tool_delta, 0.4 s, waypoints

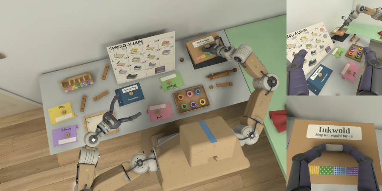R 432 1124 614, -24 77 60, 93 0 37, 34, tips 0 -26 146, 0 25 146. L -70 925 182, 66 24 71, 74 -5 -67, 126, tips 0 75 146, 0 -74 147. Base. Camera 1264, 1 97 24, 100 -1 0

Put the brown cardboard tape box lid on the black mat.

R500499500500500500486t500518494i500475491 L500500500500500500500 B516489504
